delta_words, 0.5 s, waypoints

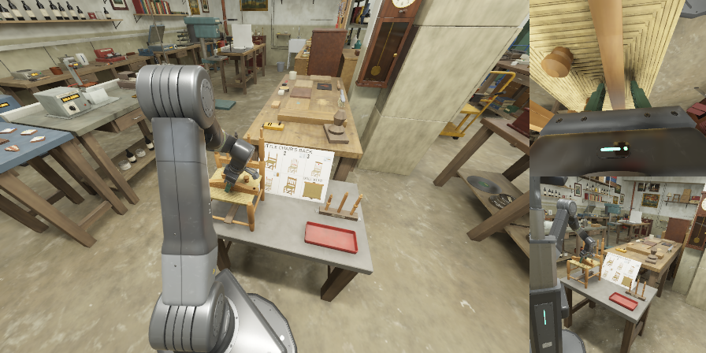R -167 590 585, -38 92 9, -24 0 -97, 46. Base. Head -43 42. Camera 815, 0 67 74, 100 0 0

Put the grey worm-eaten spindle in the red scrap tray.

R right 28 up 97 away 14 tipaway 2 cw 15 tipleft 2 close 4 B500500500
